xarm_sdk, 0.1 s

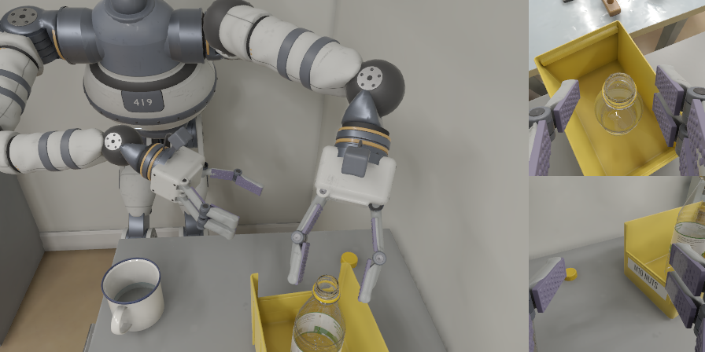R 480 216 161, 46 86 -22, 88 -47 0, 88. L 675 309 217, 64 -28 -72, -40 -92 0, 66. Camera 973 196 590, -80 8 -60, 8 100 3
right.set_servo_cartesian([479.5, 216.1, 160.9, 179.6, -77.2, 62.5])
right.set_gripper_position(626)
left.set_servo_cartesian([675.1, 308.9, 216.6, 179.9, -44.3, -23.4])
left.set_gripper_position(470)

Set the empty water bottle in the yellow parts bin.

right.set_servo_cartesian([479.4, 216.3, 161.2, 179.2, -77.3, 62.8])
left.set_servo_cartesian([656.2, 316.7, 237.8, 180.0, -44.1, -23.5])
